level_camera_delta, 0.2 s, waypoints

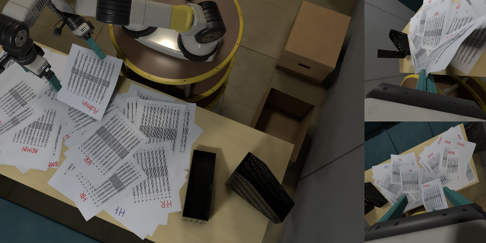R -414 1121 517, 0 100 0, -83 0 55, 110. L -290 1386 734, 54 65 -53, -42 76 50, 2. Camera 1604, 2 95 32, 100 -2 0

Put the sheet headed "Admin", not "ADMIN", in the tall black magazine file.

R456500528500506500500 L511451478503504500499
